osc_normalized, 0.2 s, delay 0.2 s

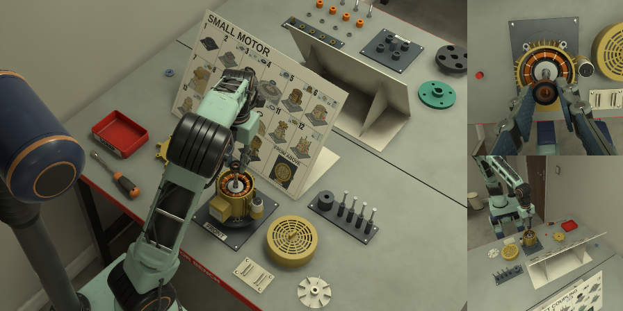R 460 144 234, 0 0 -100, 28 -96 0, 30. Base. Camera -240 -493 1458, 46 42 -78, 69 -73 1

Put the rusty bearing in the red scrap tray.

[0.000, 0.000, 0.000, 0.000, 0.000, 0.000, 1.00, 0.027, 0.081, 0.000]
